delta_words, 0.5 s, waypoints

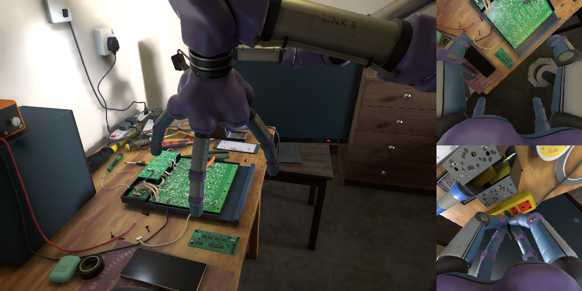R 31 438 1106, 16 95 28, -7 -27 96, 8, tips 0 -14 177, 12 -1 176, 2 14 177, -16 -1 178. L -18 268 449, -3 96 26, 22 -25 94, 195, tips 0 110 179, 110 0 179, 0 -110 179, -110 0 179. Camera 506, -1 48 88, 100 3 0

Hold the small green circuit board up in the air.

R right 1 up 34 near 1 ccw 1 open 45t500480502i523501503m498520502r482501501 L left 13 down 41 away 34 tipaway 19 ccw 9 tipleft 2
